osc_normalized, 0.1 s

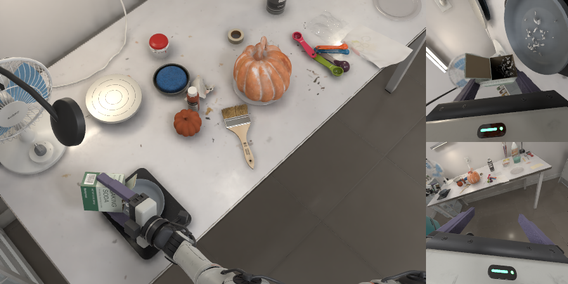R 356 -415 1044, 53 67 -51, 54 -74 -40, 128. L 340 893 872, 58 78 -22, -42 6 -91, 86. Camera -72 596 1987, 45 2 -89, 3 -100 -1

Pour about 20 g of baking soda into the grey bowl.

[0.000, 0.001, 0.000, 0.000, 0.000, 0.000, -1.00, 0.000, 0.000, 0.000, 0.002, 0.003, 0.005, -0.27]
